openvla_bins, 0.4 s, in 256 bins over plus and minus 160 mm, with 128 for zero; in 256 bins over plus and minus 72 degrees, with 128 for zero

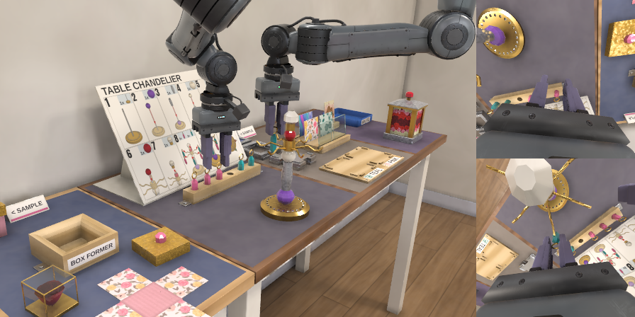R 89 -71 1103, -3 94 35, -95 8 -29, 17. L -49 6 1019, -2 94 34, -89 13 -43, 32. Base. Camera 483, 3 -94 -34

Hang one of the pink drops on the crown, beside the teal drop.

128 128 127 128 128 128 26 103 123 159 129 102 119 86 128 128 128
